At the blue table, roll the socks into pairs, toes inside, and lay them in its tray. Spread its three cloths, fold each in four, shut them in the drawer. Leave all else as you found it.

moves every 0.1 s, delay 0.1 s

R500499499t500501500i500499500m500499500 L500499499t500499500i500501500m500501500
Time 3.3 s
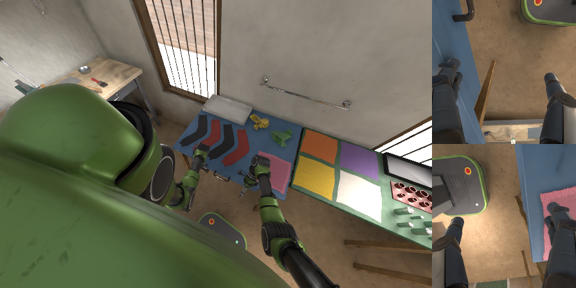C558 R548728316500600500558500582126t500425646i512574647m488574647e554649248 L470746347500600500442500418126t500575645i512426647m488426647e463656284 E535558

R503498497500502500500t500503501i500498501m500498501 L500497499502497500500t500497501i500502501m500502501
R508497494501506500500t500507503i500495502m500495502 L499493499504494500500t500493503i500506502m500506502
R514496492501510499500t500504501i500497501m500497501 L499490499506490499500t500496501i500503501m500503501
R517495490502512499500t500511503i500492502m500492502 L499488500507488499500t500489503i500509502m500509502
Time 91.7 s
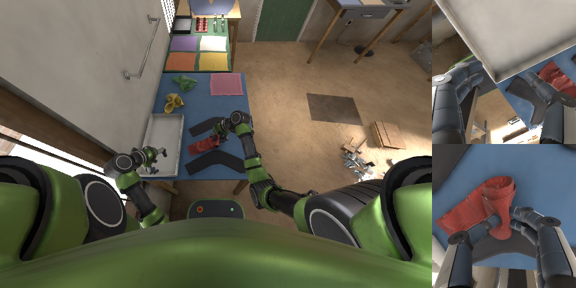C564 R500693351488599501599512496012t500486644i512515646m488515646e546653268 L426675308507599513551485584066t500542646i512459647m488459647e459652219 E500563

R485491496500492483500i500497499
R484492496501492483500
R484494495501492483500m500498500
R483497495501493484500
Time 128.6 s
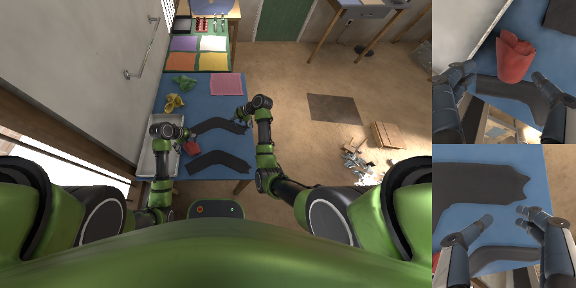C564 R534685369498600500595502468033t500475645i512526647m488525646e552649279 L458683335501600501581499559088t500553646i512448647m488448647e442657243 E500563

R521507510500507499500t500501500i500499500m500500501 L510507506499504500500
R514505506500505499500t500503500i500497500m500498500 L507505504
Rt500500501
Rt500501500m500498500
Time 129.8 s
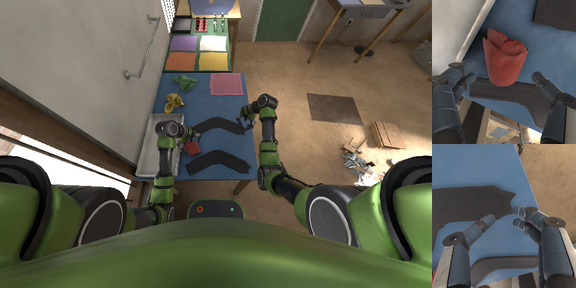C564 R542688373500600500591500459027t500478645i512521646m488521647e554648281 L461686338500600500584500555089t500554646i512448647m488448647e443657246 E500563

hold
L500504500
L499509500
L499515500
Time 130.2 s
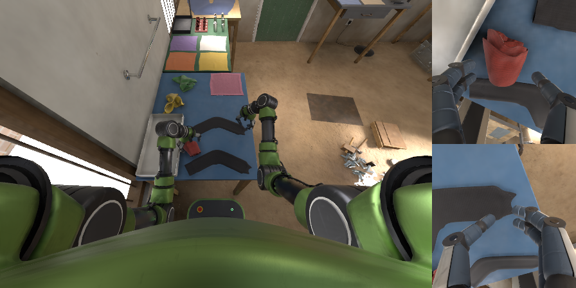C564 R541688373500600500591500459027t500478645i512521646m488521647e554648281 L461686338500600500584500555089t500554646i512448647m488448647e443657246 E500563

L499517499
L499519499
L499520500
L499520500
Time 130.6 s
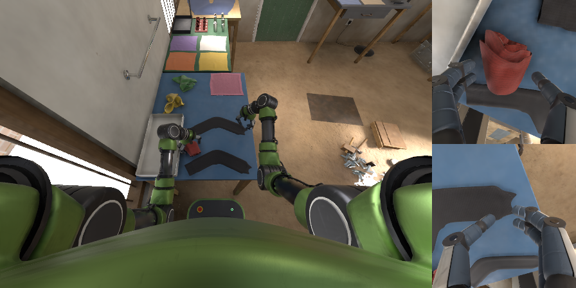C564 R541688373500600500591500459027t500478645i512521646m488521647e554648281 L461693338500600499584500555089t500554646i512448647m488448647e443657245 E500563

R500500499 L499519500
L499518499
L499515499
L499510499
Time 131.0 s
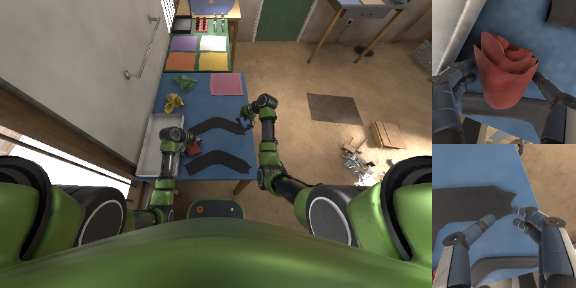C564 R541688373500600500591500459027t500478645i512521646m488521647e554648281 L461700338500600499584500555089t500554646i512448647m488448647e443657244 E500563

hold
R500499499
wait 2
Lt500492500i500508500m500508500
Lt500489500i500511500m500511500
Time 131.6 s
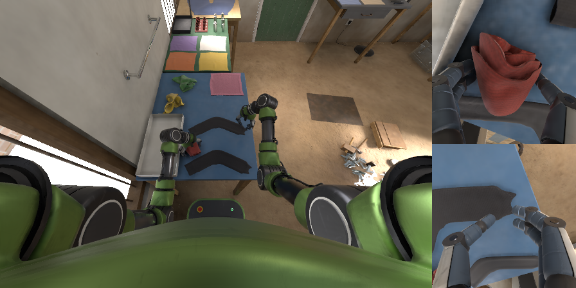C564 R541688373500600500591500459027t500478645i512521646m488521647e554648281 L461701339500600500583500555089t500554646i512448647m488448647e442657243 E500563

Lt500489500i500511500m500511500
Lt500489500i500512500m500512500
Lt500488500i500512500m500512500
Lt500488500i500512500m500512500
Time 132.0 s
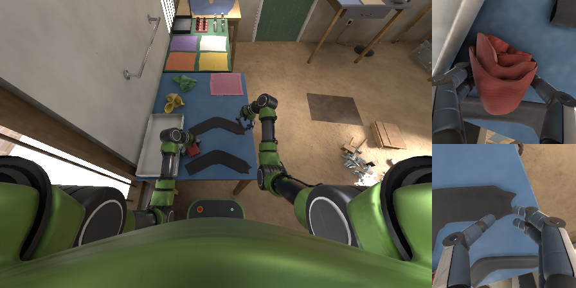C564 R541688373500600500591500459027t500478645i512521646m488521647e554648281 L461701339500600500583500555063t500540646i512460647m488461647e443657243 E500563

Lt500488500i500512500m500512500
Lt500499500i500504500m500503500
Lt500495499i500504499m500504499
Lt500494499i500504499m500504499
hold
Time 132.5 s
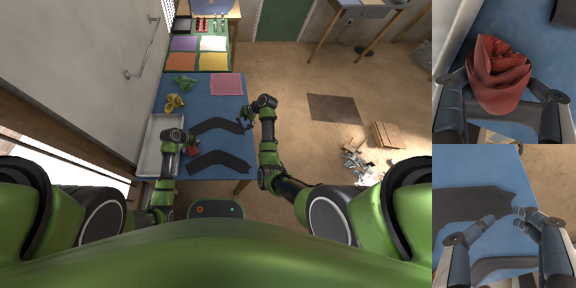C564 R541688373500600500591500459027t500478645i512521646m488521647e554648281 L461701339500600500584500555043t500531646i512470647m488471647e442657243 E500563

hold
Lt500497499i500503500m500504500
Lt500497499i500503500
Li500503500
Lt500497500i500503500m500503500
hold
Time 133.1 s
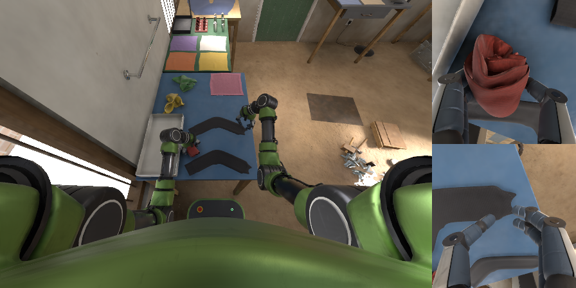C564 R541688373500600500591500459027t500478645i512521646m488521647e554648281 L461701338500600500584500555031t500523645i512475646m488476646e443657243 E500563

Lt500497500i500503500
Lm500503499
hold
Lt500499500m500502500
Lm500501500
Li500501500
hold
Lt500500501
hold
L500495500
L500490500t500499500
L500484500m500501500
L499481499500499500500
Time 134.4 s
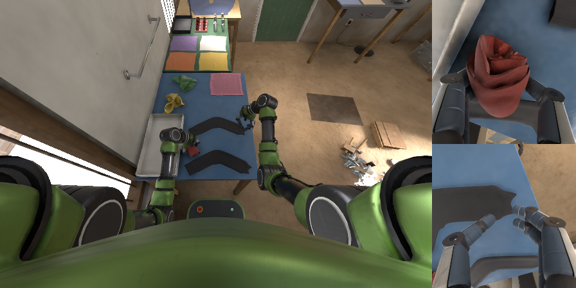C564 R541688373500600500591500459027t500478645i512521646m488521647e554648281 L461700339500600500584500555029t500523646i512477647m488478646e443657244 E500563

L498479499
L498479499500498500500
L497479500
L497480500
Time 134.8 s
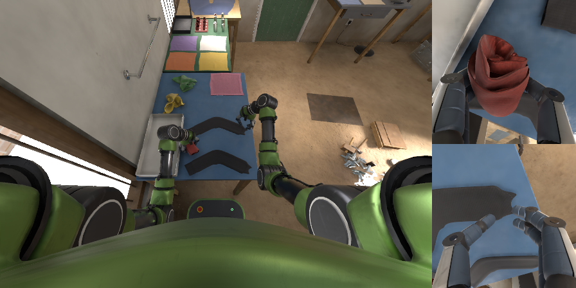C564 R541688373500600500591500459027t500478645i512521646m488521647e554648281 L460693339500600500583500556028t500522646i512477646m488478646e443657244 E500563

L496481501500499501500
L496483501500498501500
L493485501500496500500
L491487501500493500500
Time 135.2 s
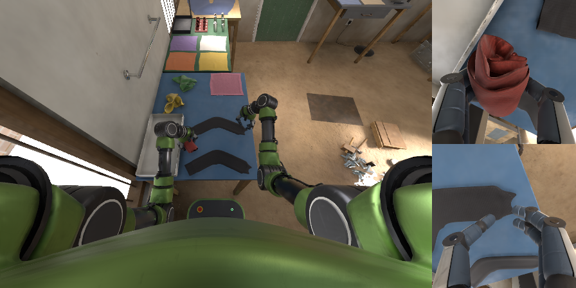C564 R541688373500600500591500459027t500478645i512521646m488521647e554648281 L459687339500600500582500557028t500522646i512477646m488478646e443657246 E500563

L487488502500491500500
L482489503500490500500
L478489505500490500500
L475489506500490500500
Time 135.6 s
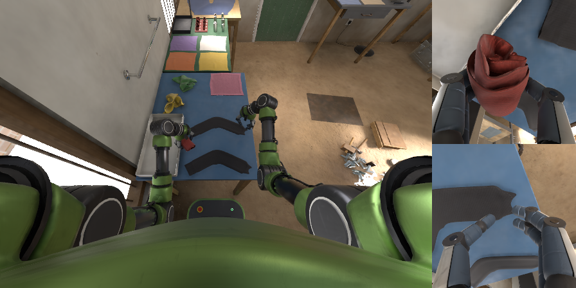C564 R541688373500600500591500459027t500478645i512521646m488521647e554648281 L455683340500600500576500565028t500522646i512477646m488478646e442657247 E500563

L473491507500490500500
L473493506500490500500
L474495506500490501500
L475496507500490501500
